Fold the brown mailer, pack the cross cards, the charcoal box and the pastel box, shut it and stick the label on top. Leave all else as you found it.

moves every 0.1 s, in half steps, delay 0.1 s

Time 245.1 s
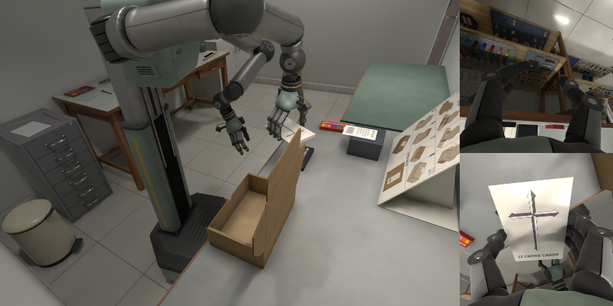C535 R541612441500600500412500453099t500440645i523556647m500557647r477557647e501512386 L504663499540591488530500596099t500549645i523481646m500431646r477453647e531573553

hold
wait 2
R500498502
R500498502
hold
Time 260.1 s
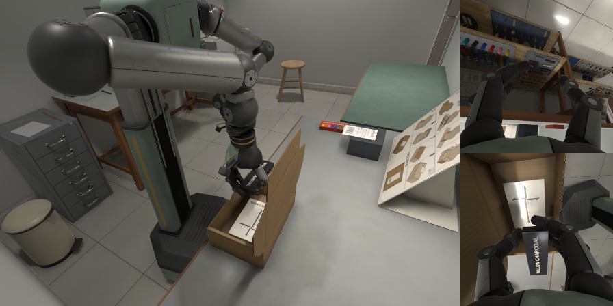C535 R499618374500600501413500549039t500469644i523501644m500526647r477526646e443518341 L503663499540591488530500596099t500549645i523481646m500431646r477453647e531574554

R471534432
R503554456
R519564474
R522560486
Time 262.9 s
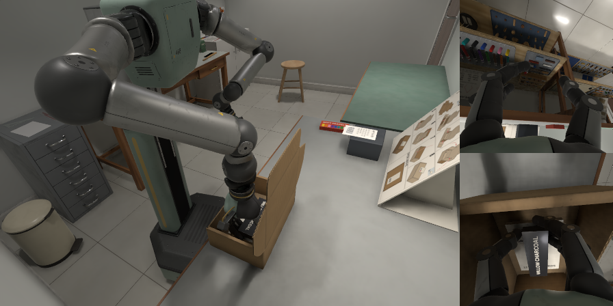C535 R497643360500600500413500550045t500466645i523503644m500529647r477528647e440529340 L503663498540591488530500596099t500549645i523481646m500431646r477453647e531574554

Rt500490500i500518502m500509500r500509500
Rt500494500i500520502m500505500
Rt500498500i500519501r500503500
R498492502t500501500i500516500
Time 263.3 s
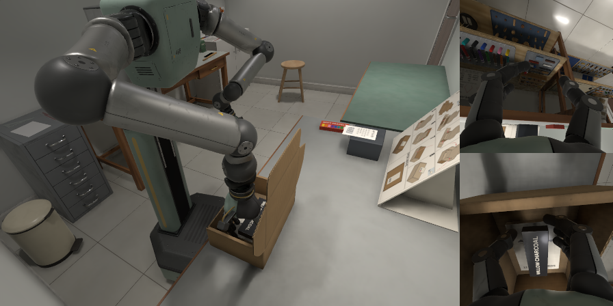C535 R497643360500600500413500550063t500457645i523522646m500538647r477538647e440529340 L503663498540591488530500596099t500549645i523481646m500431646r477453647e531574554

R498470502t500502500i500510500
R498446504t500503500
R495434506t500503500
R489434509
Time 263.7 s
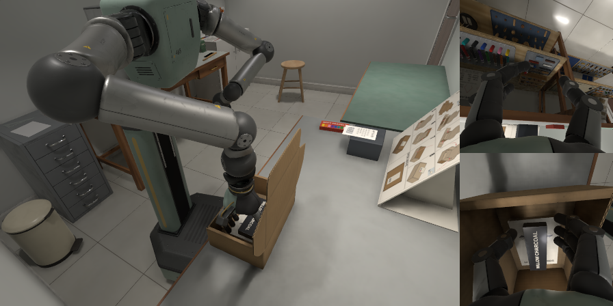C535 R497637360500600500413500550063t500458645i523537647m500538647r477539647e438527339 L503663498540591488530500596099t500549645i523481646m500431646r477453647e531574554

R483438512
R478442516500498500500
R477448526500494500500
R480454538500490500500
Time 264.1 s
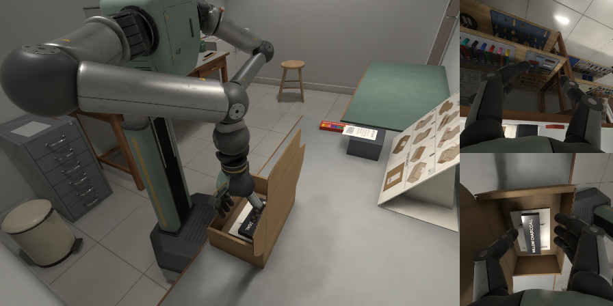C535 R494624362500600500413500549061t500459645i523538647m500538647r477539647e431524339 L503663498540591488530500596099t500549645i523481646m500431646r477453647e531574554

R486464549500480502500e512482501
R496474556500472502500
R501480564500466500500
R500484568500466500500
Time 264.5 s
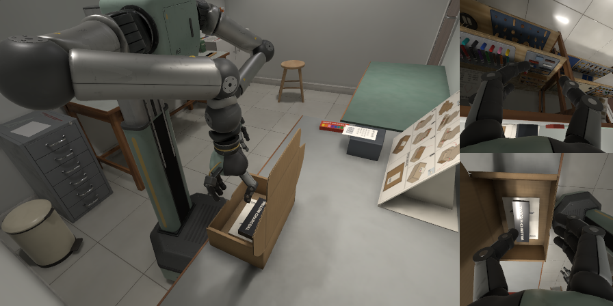C535 R491616371500600500407500537061t500459645i523538647m500538647r477539647e431521339 L503663498540591488530500596099t500549645i523481646m500431646r477453647e531573553

R500484568500466500500
R501486563500468500500
R499490540500480500500
R498496516
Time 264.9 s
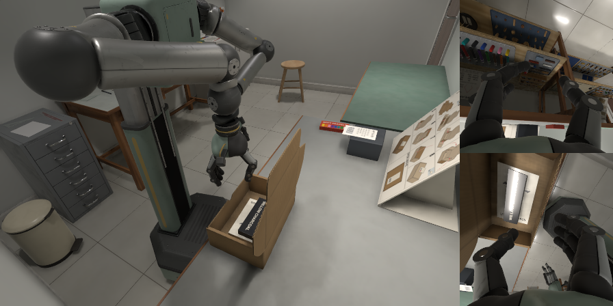C535 R492613385500600500401500512061t500459645i523538647m500538647r477539647e440519340 L503663498540591488530500596099t500549645i523481646m500431646r477453647e531573553

hold
hold
B501501501
B504505508
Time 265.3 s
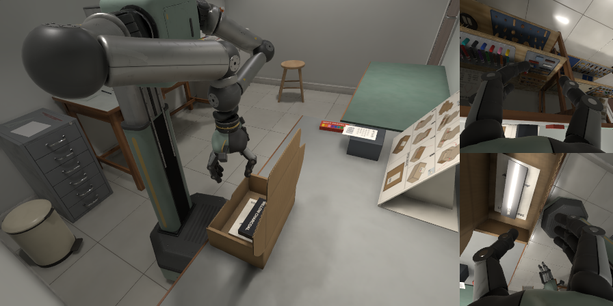C535 R492613387500600500400500509061t500459645i523538647m500538647r477539647e441519340 L503663498540591488530500596099t500549645i523481646m500431646r477453647e531573553

B511513520
B519523534
B525533547
B530541559
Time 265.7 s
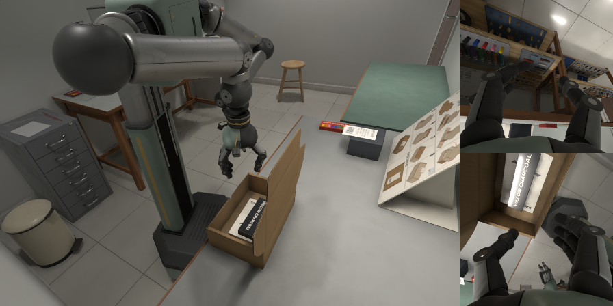C535 R502613394501600501400501504061t500459645i523538647m500538647r477539647e456519345 L508662506541591490524499597099t500549645i523481646m500431646r477453647e533573563

R501496506 B534547567
B537550572
R496496502500498500500 B537550572
B536549572
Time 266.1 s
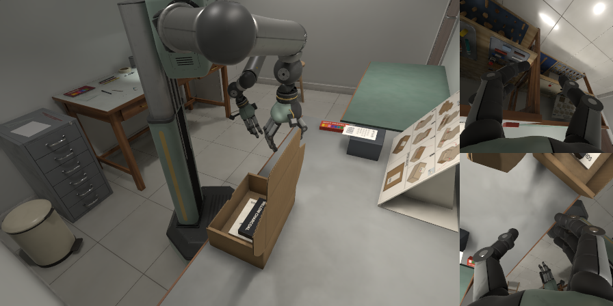C535 R539613427500600500401500484061t500459645i523538647m500538647r477539647e501519369 L522663537542591498505500600099t500549645i523481646m500431646r477453647e536573597

B534547568
R496498502 B530541560
B525534550
B519525537
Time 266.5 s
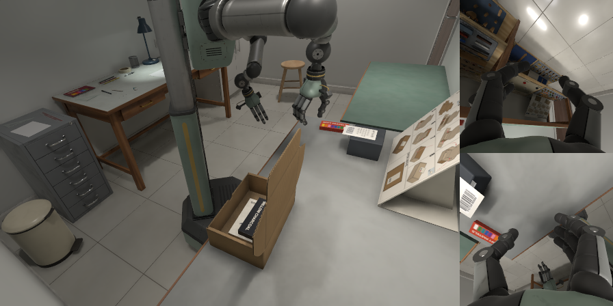C535 R568613466500600500407500464061t500459645i523538647m500538647r477539647e542519401 L530663572541591506485500599099t500549645i523481646m500431646r477453647e530573633

B512515523
hold
hold
hold
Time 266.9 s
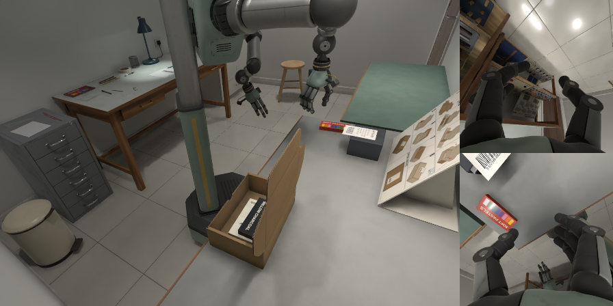C535 R577613483500600500410500457061t500459645i523538647m500538647r477539647e557519416 L530663585541591509477500597099t500549645i523481646m500431646r477453647e526574646

hold
hold
hold
hold
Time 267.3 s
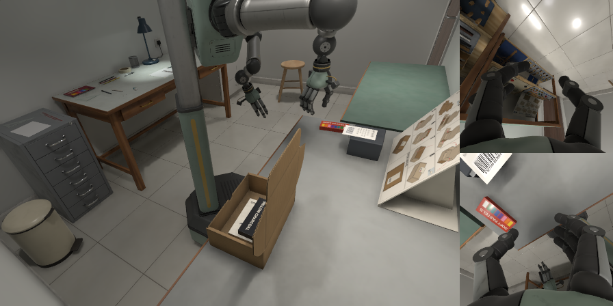C535 R576613482500600500410500457061t500459645i523538647m500538647r477539647e556519416 L530663584541591510477500597099t500549645i523481646m500431646r477453647e526573645

hold
R500500502500498500500i500501500
R516510522500486500500t500497500i500504500m500504500r500504500 L498498500
R534522540500472500500t500493500i500508500m500508500r500507500
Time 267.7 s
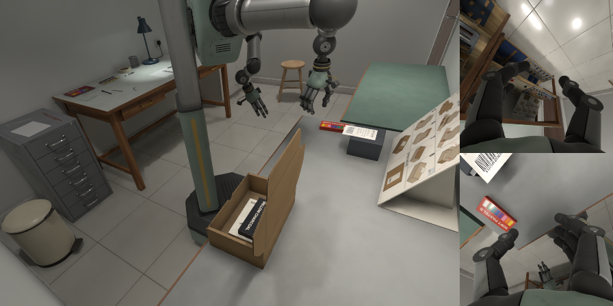C535 R577613482500600500410500457061t500459645i523538647m500538647r477539647e557519416 L530663584541591510477500597099t500549645i523481646m500431646r477453647e526573645

R543528547498464500500t500490500i500510500m500511500r500510500
R543530547500464498500t500489500i500511500m500511500r500510500
R543526543500464498500
R546520537500464498500r500504500
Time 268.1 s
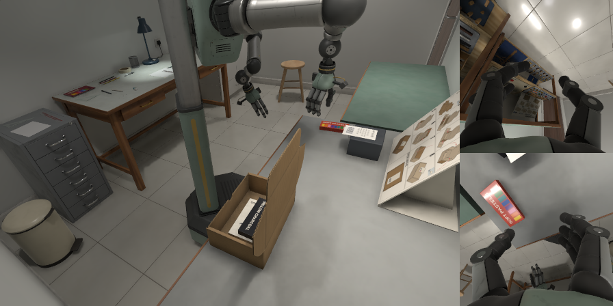C535 R585619491499600500423500437079t500451645i523548647m500548647r477548647e567520426 L530663584541591510477500597099t500549645i523481646m500431646r477453647e526573645

R551512532500464498500
R555504526500466498500e526494541
R560498523500466500500e524488539
R558494521500468500500e522490539
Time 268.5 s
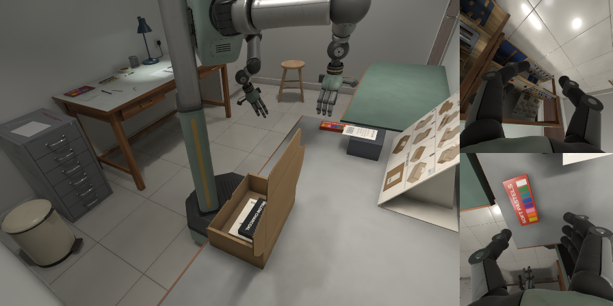C535 R597622498500600500442500418087t500447645i523552647m500552647r477551647e573520436 L530663584541591510477500597099t500549645i523481646m500431646r477453647e526573645

R537494512500478498500
hold
hold
hold
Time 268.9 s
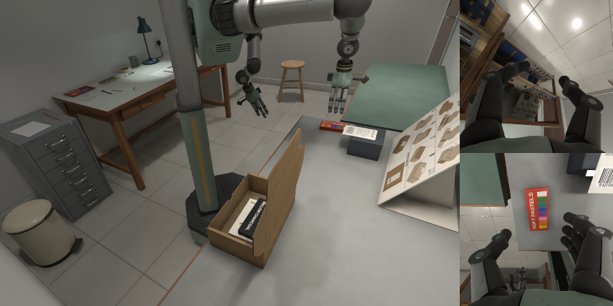C535 R605622501500600500456500410087t500447645i523552647m500552647r477551647e576519441 L530663584541591510477500597099t500549645i523481646m500431646r477453647e526573645

R498498500
hold
hold
hold
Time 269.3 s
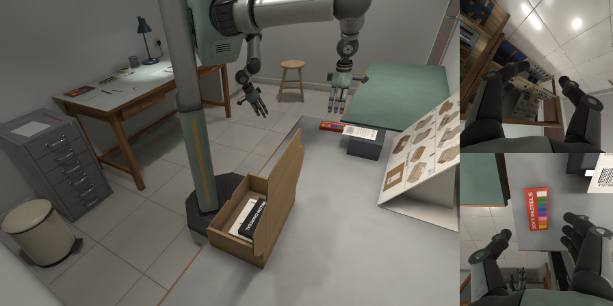C535 R605622501500600500456500410087t500447645i523552647m500552647r477551647e576519441 L530663584541591510477500597099t500549645i523481646m500431646r477453647e526573645

R498498498
hold
hold
hold
R498530500
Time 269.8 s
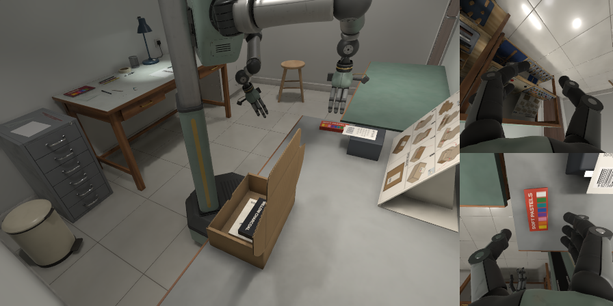C535 R605622500500600500456500410087t500447645i523552647m500552647r477551647e576519441 L530663584541591510477500597099t500549645i523481646m500431646r477453647e526573645

R496562498
R496574496
R498568496
R496556498
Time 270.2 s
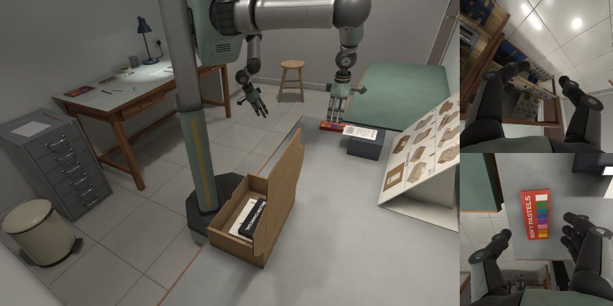C535 R605634500500600500456500410087t500447645i523552647m500552647r477551647e577525442 L530663584541591510477500597099t500549645i523481646m500431646r477453647e526573645

R496546500
R498538500
R498536500
R498522500
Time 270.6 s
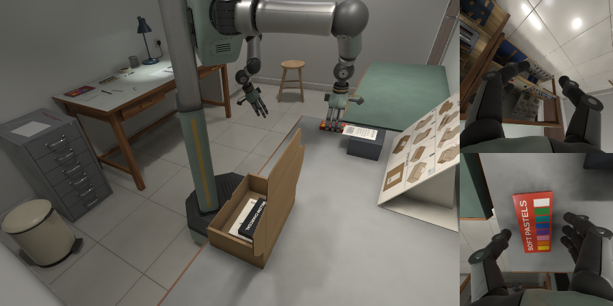C535 R605645499500600500456500410087t500447645i523552647m500552647r477551647e578531444 L530663584541591510477500597099t500549645i523481646m500431646r477453647e526573645

hold
R498498500
hold
Rt500505500i500499500m500499500r500499500
Rt500508500i500495500m500496500r500496500
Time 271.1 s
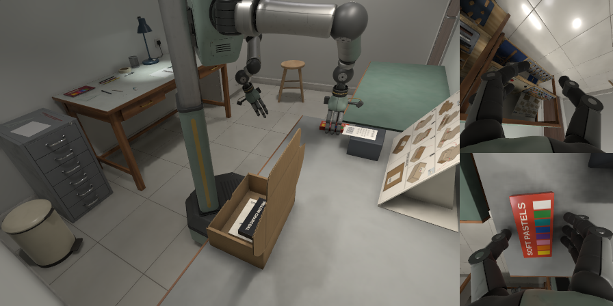C535 R605647499500600500456500410087t500447645i523552647m500552647r477551647e578533445 L530663584541591510477500597099t500549645i523481646m500431646r477453647e526573645

Rt500506500
Rt500503500i500495500m500496500r500495500
Ri500495500m500496500r500495500
Ri500495500m500496500r500495500
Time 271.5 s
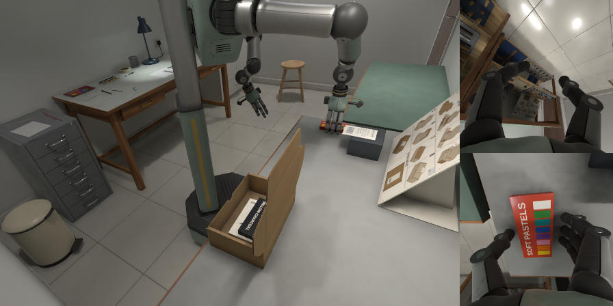C535 R605647499500600500456500410077t500453645i523547647m500548647r477547647e578533445 L530663584541591510477500597099t500549645i523481646m500431646r477453647e526573645

Rt500501500i500495500m500495500r500495500
Rt500502500i500495500m500495500r500495500
Rt500503500i500495500m500495500r500495500
Rt500503500i500495500m500495500r500495500
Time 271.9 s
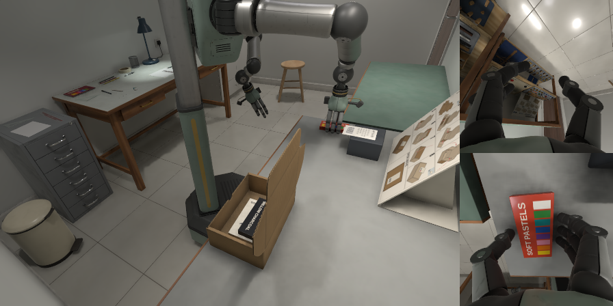C535 R605647499500600500456500410071t500453645i523541647m500543647r477541647e578533445 L530663584541591510477500597099t500549645i523481646m500431646r477453647e526573645

Rt500504500i500495500m500495500r500495500
Rt500505500i500495500m500495500r500495500
Rt500505500i500495500m500495500r500495500
Rt500505500i500495500m500495500r500495500
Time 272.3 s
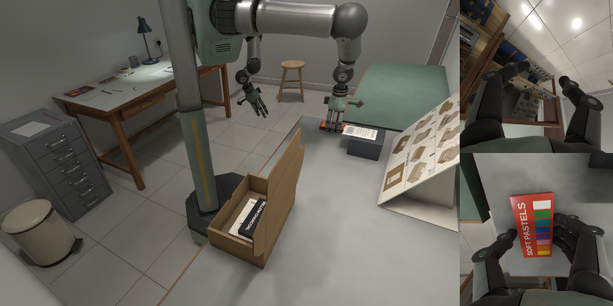C535 R605647499500600500456500410060t500458645i523535647m500536647r477535647e578533445 L530663584541591510477500597099t500549645i523481646m500431646r477453647e526573645

Rt500505500i500495500m500495500r500495500
Rt500501500i500499500m500495500r500499500
Rm500495500
Rt500503499i500498499m500499499r500498499
Rt500509499i500495499m500497499r500495499
Rt500514498i500493499m500494499r500493499
R498494502t500515498i500493499r500493499
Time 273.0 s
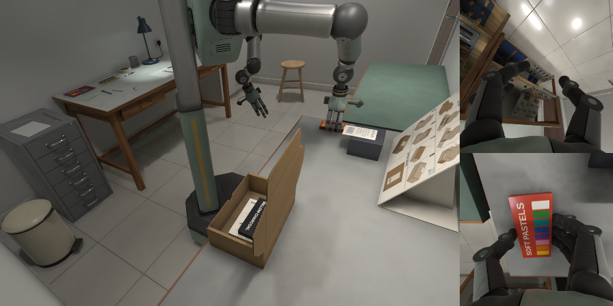C535 R605647499500600500456500410054t500460645i523532646m500532647r477532647e578533445 L530663584541591510477500597099t500549645i523481646m500431646r477453647e526573645

R498468502i500492499m500493499r500492499
R498442500e501464494
R498428502
R493428505500502500500
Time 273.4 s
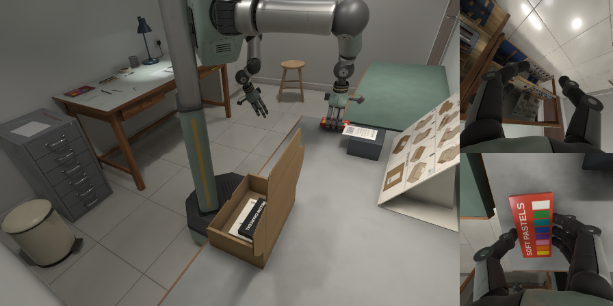C535 R605641499500600500456500410053t500461645i523532647m500532647r477532647e578529444 L530663584541591510477500597099t500549645i523481646m500431646r477453647e526573645

R486426517500512502500
R481424528500522502500
R471424539500528500500
R467424547500534500500e507454525
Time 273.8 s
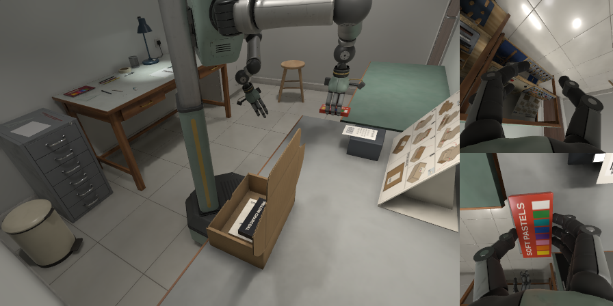C535 R603625503500600500449500414053t500461645i523532647m500532647r477532647e577521442 L530663584541591510477500597099t500549645i523481646m500431646r477453647e526573645

R462424550500536502500e508444533
R464428548500534502500e506442535
R477458528500520500500e503466525
R491484509500508500500
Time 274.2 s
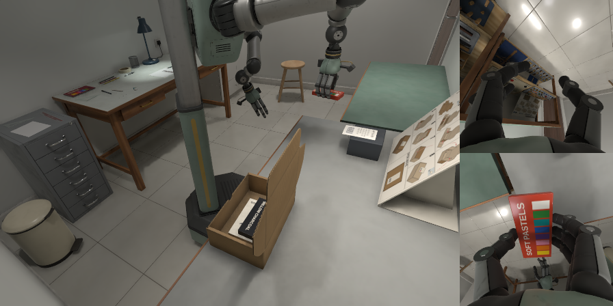C535 R596609513500600500429500430053t500461645i523532647m500532647r477532647e578510447 L530663584541591510477500597099t500549645i523481646m500431646r477453647e526573645

hold
hold
hold
B498499495
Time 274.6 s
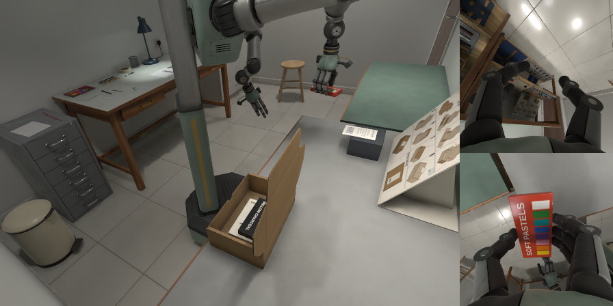C535 R595608514500600500426500433053t500461645i523532647m500532647r477532647e578509448 L530663584541591510477500597099t500549645i523481646m500431646r477453647e527573645

B496496486
B492493475
B489490464
B486487454
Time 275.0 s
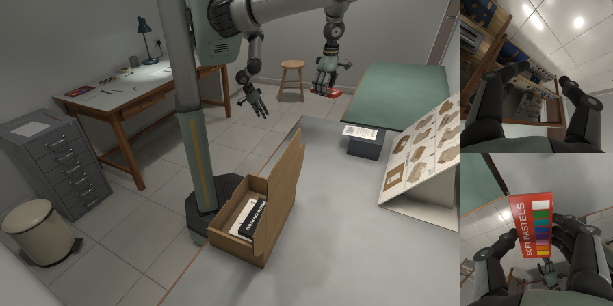C535 R593608508500600500424500436053t500461645i523532647m500532647r477532647e573509442 L531663580541591508481500598099t500549645i523481646m500431646r477453647e530573641

B483485446
B481483440
B479482433
B477480426
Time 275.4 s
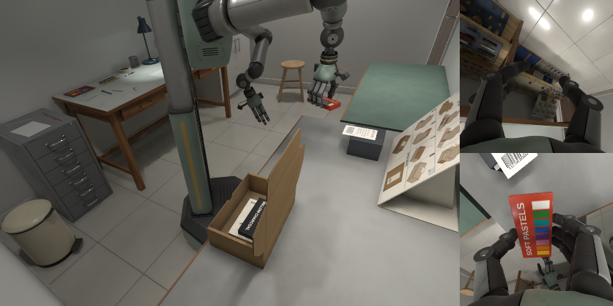C535 R581608480500600500414500448053t500461645i523532647m500532647r477532647e551509419 L531663562542591501497500600099t500549645i523481646m500431646r477453647e540573623

B475480424
B474479420
B474479420
B475479420
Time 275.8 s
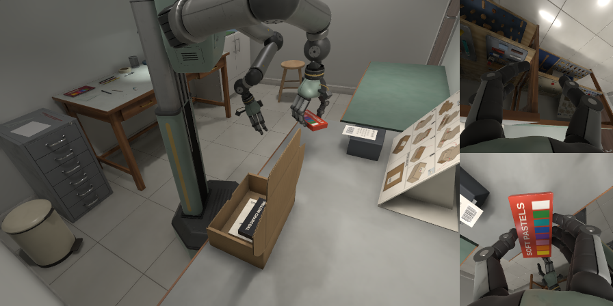C535 R557608446500600500405500469053t500461645i523532647m500532647r477532647e514509393 L527663537541591492520500598099t500549645i523481646m500431646r477453647e549573594

B475479422
B476480425
B478482430
B480484437
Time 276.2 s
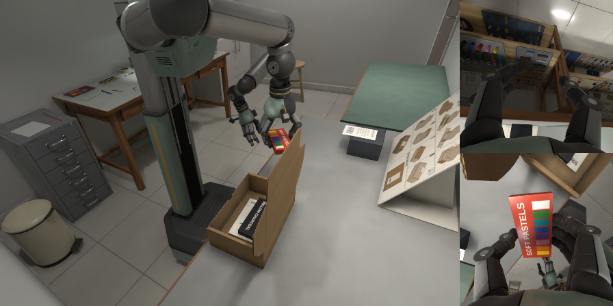C535 R525608416500600500400500492053t500461645i523532647m500532647r477532647e470509375 L517663512538591483542500591099t500549645i523481646m500431646r477453647e552573562

B482484443
B485487453
B488490462
B492492471
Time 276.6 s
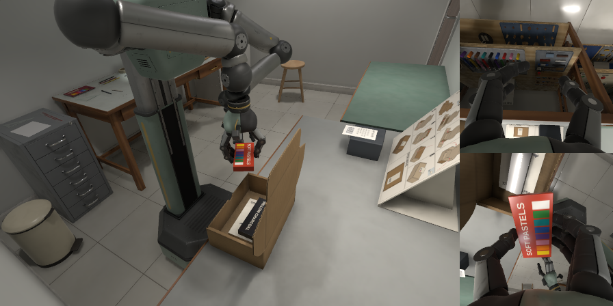C535 R497608401501600500400501510053t500461645i523532647m500532647r477532647e437509369 L506663496534591476557500582099t500549645i523481646m500431646r477453647e549573540

B495494481
B498498492
R502498502
hold
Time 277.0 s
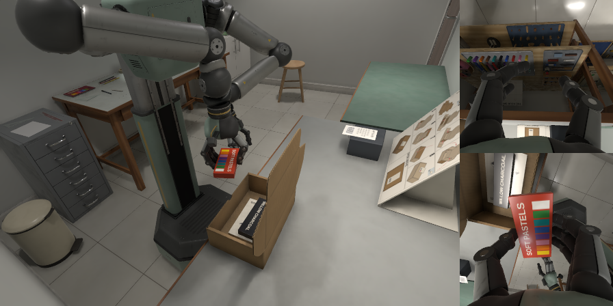C535 R487608396501600500401500516053t500461645i523532647m500532647r477532647e425509369 L501663491533591474562500579099t500549645i523481646m500431646r477453647e547573532

hold
hold
hold
R508518479500514500500
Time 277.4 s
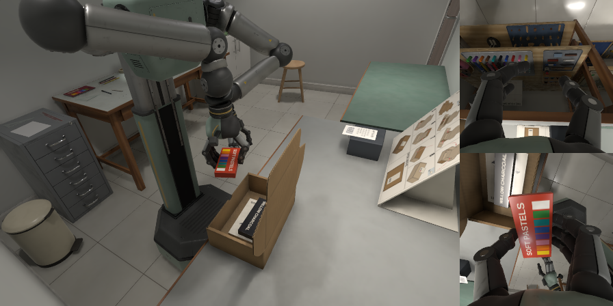C535 R487608396500600500401500516053t500461645i523532647m500532647r477532647e425509369 L502663491533591474562500579099t500549645i523481646m500431646r477453647e547573532

R521538454500530500500
R531542439500536500500
R537534436500534500500
R537532438500530500500
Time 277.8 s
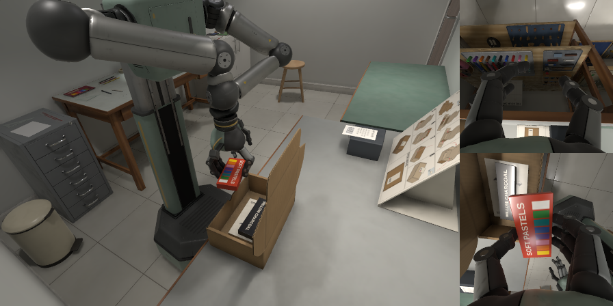C535 R492614388500600500405500533053t500461645i523532647m500532647r477532647e427513369 L502663491533591474562500579099t500549645i523481646m500431646r477453647e547573532

R536536446498524500500
R535548460498514500500
R531554475
R524556487
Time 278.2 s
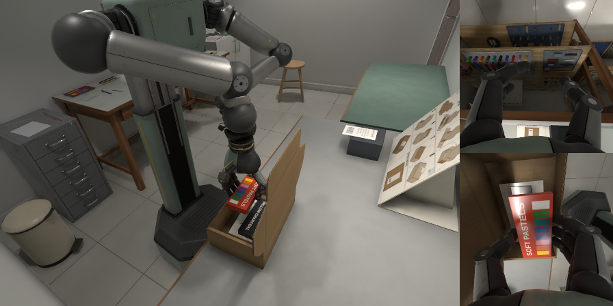C535 R500623376499600500413499549053t500461645i523532647m500532647r477532647e434519370 L502663491533591474562500579099t500549645i523481646m500431646r477453647e547573532

R517554492498500498500
R508546497e521526510
R500538500e515520506
R500520502
